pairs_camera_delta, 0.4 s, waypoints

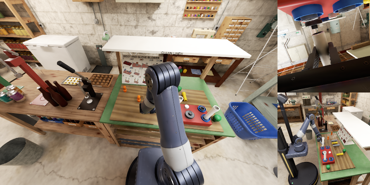R 260 108 657, 98 2 18, -11 -68 72, 25. Base. Camera 703, 0 -68 -73

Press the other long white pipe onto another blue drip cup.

position x=+10 y=+19 z=+2 rotation rx=+4.0 ry=+0.8 rz=-2.8 grip=-25 | base forward=+0 left=+0 turn_left=+0.0
